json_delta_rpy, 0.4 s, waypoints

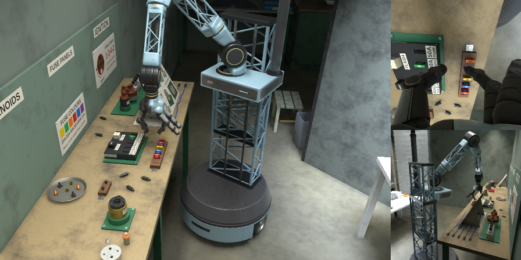R 576 -117 96, 0 0 -100, -48 88 0, 42, tips 0 -33 176, 30 122 159, 0 32 178, -30 122 159. Camera 1707 895 1003, -71 -48 -52, -57 82 2

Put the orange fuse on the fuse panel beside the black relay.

{"arm": {"position": {"x": -25.7, "y": 33.8, "z": -35.6}, "rotation": {"roll": 0.2, "pitch": 0.2, "yaw": 0.1}, "thumb": {"thumb_x": 0.0, "thumb_y": -0.1, "thumb_z": -0.2}, "index": {"index_x": 0.0, "index_y": 4.0, "index_z": -4.0}, "middle": {"middle_x": 0.0, "middle_y": 1.0, "middle_z": -0.1}, "ring": {"ring_x": 0.0, "ring_y": 3.5, "ring_z": -3.5}}}
